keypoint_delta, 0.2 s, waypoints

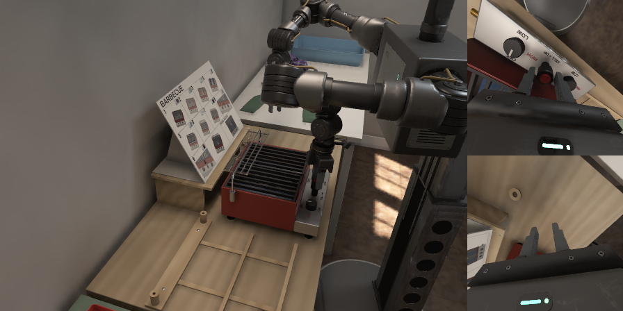R 184 667 1424, 0 100 0, 92 0 40, 29. L 290 735 1007, 0 100 0, 8 0 -100, 39. Base. Camera 859, 1 53 85, 100 -2 0

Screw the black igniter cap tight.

R500500500 L499500500530500510472501489 B500500500
